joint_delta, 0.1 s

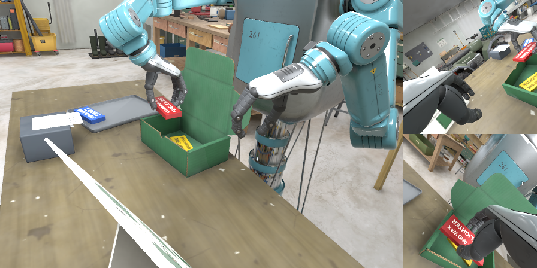R joints 88 5 -97 55 120 -101 -122, 444 -51 129, 0 0 -100, -99 14 0, 40, tips 15 18 124, 21 73 125, 4 73 125. L joints 18 21 9 128 45 -96 1, 444 243 178, 10 -22 -97, -93 33 -17, 34, tips 15 -23 124, 21 -71 126, 4 -72 125. Torso joints 368. Base. Camera 823 536 404, -59 -67 -46, -77 64 6

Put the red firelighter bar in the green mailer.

R487433500431504520519485t501513498i500492498m500496499 L501500500500500499501499t500500500i500500500m500500500
